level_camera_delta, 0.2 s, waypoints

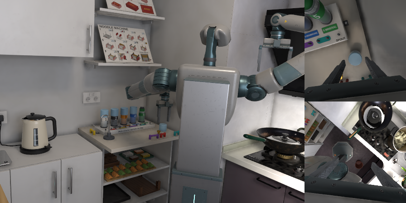R 649 83 1475, 0 100 0, 94 0 -35, 128. L 125 568 2112, 0 100 0, 87 0 49, 78. Base. Camera 651, 1 19 98, 100 -6 0

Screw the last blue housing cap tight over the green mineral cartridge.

R500500500 L500506500500500500500 B500500500
